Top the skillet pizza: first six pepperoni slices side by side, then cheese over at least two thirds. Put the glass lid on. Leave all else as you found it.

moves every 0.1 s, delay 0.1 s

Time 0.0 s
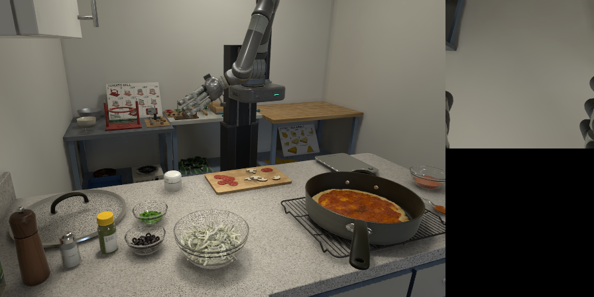C519 R458566601413548501504509401152t500408676i530590678m500590678r470590678e551454651

hold
B500500497
B502500489
B504500477
R499500500 B505500465
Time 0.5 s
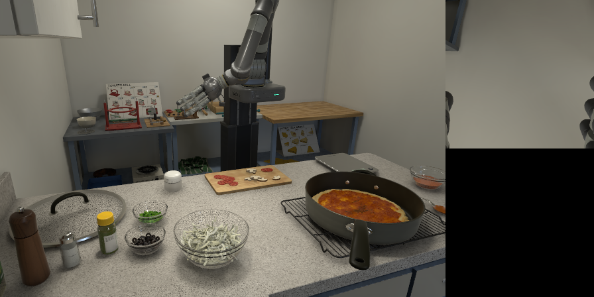C519 R455566603413548504501509400152t500408676i530590678m500590678r470590678e549454650

B507500456
R499500501 B508500447
B509499439
B510499433
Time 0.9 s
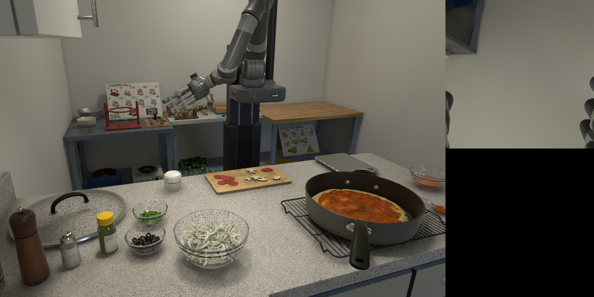C519 R438566614414548518485509402152t500408676i530590678m500590678r470590678e539454645

R499500501 B511499429
B512499426
B512499424
B512499424
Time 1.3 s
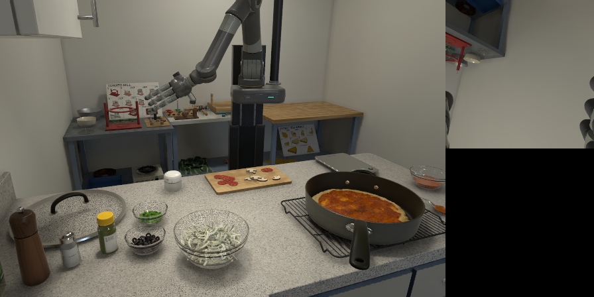C519 R421566631420548534466509406152t500408676i530590678m500590678r470590678e528454642

B511499426
B511499430
B510499436
B509499442
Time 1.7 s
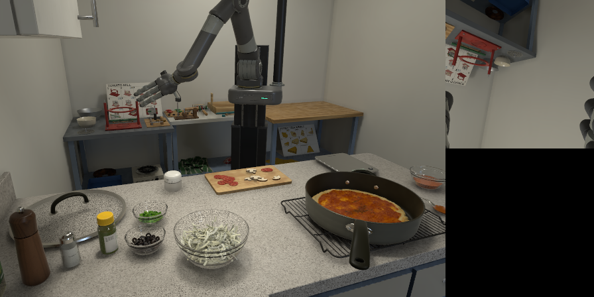C519 R405566657431549553444509418152t500408676i530590678m500590678r470590678e509454641

B507499450
R500500500 B506500459
B505500469
R501500499 B503500480
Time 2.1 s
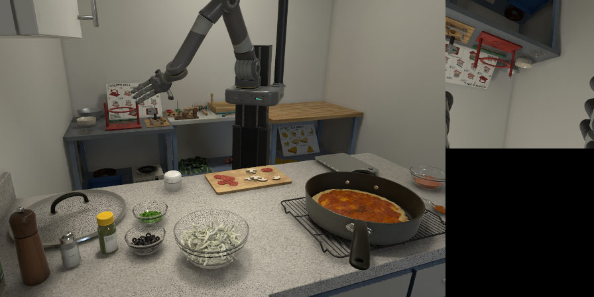C519 R400566671438549561434509425152t500408676i530590678m500590678r470590678e502454642

B502500491
R501499499 B507500498
B520500500
B536500501
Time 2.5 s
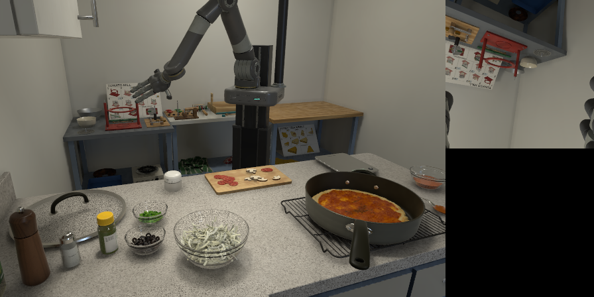C519 R398566671439549563432509427152t500408676i530590678m500590678r470590678e498454639

B547500501
B551500501
B548500501
B540500501
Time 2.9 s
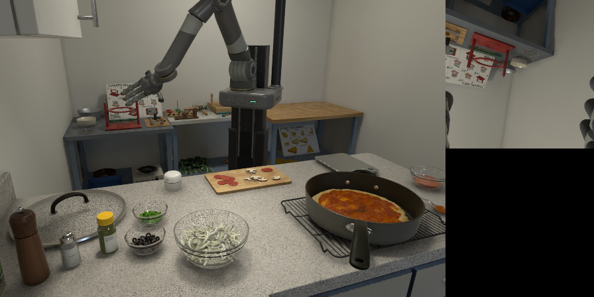C519 R391566652439548563432509427152t500408676i530590678m500590678r470590678e493454624

B526500501
B510500502
B503500507
B506500518
